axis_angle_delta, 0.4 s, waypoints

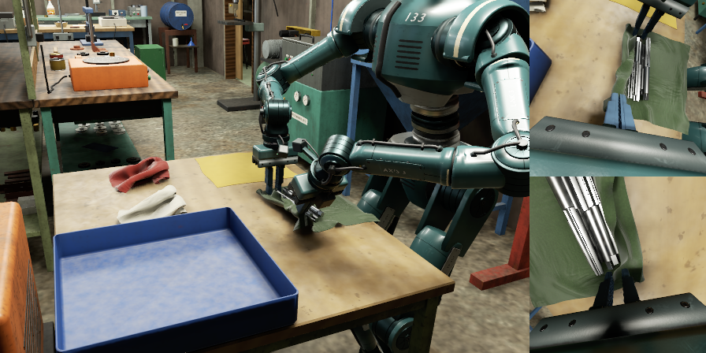R 380 -107 15, 2 0 -100, 100 1 2, 16. L 404 104 60, -1 -62 -79, -100 -5 5, 1. Base. Camera 873 958 518, -37 -85 -37, -92 40 2

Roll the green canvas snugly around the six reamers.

right position: 0.0 0.0 0.0; gripper: 1.0
left position: 0.0 0.0 0.0; gripper: 0.0
base: 0.0 0.0 0.0
